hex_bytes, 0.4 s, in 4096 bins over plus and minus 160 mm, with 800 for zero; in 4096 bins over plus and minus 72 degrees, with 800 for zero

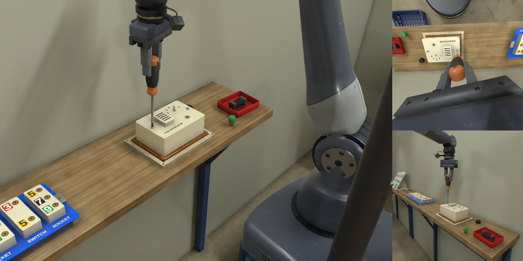R -87 468 929, -1 100 -1, -47 -1 -88, 31. Base. Camera 720, 2 57 82, 100 -4 0

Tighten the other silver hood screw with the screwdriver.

80A80183C80B80782BCDB800800800
